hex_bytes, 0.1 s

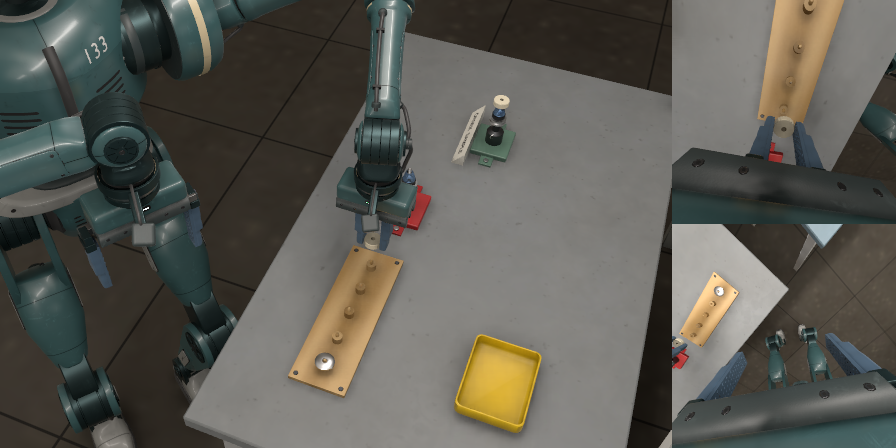R -226 770 614, 0 100 0, -84 0 -54, 110. L 63 963 803, -1 100 1, -93 -1 37, 27. Base. Camera 1046, 0 76 65, 100 0 0

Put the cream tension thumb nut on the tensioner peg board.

80080080080080080000080A7FE86580C7FA800FFF800800800
